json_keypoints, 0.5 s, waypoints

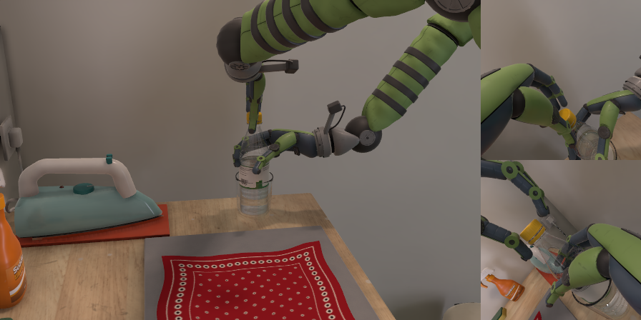R 744 136 134, 24 94 -26, 97 -24 0, 47, tips 14 10 148, 24 73 143, 6 72 145. L 757 107 223, 18 -29 -94, -50 80 -34, 48, tips 15 -9 146, 23 -72 144, 6 -72 144. Camera 187 957 543, 53 -76 -38, -81 -58 1
{"right": {"points": [715.3, 23.3, 164.9, 711.2, 143.9, 134.1, 776.2, 127.6, 134.4], "thumb": [14.1, 10.1, 147.7], "index": [23.6, 72.5, 143.4], "middle": [5.8, 71.7, 144.9]}, "left": {"points": [735.6, 141.9, 335.7, 739.8, 134.1, 211.2, 773.9, 79.6, 234.6], "thumb": [14.6, -8.8, 146.2], "index": [22.9, -72.4, 144.0], "middle": [6.0, -72.0, 144.1]}}

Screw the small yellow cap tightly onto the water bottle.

{"right": {"points": [715.6, 22.7, 163.5, 718.5, 141.5, 132.6, 769.1, 128.8, 132.7], "thumb": [14.8, 25.9, 148.4], "index": [21.5, 53.8, 139.6], "middle": [5.7, 66.7, 143.2]}, "left": {"points": [723.6, 133.3, 337.6, 729.9, 126.6, 213.3, 778.7, 86.5, 236.2], "thumb": [14.8, -9.1, 146.1], "index": [23.0, -71.7, 144.0], "middle": [5.8, -72.0, 144.5]}}
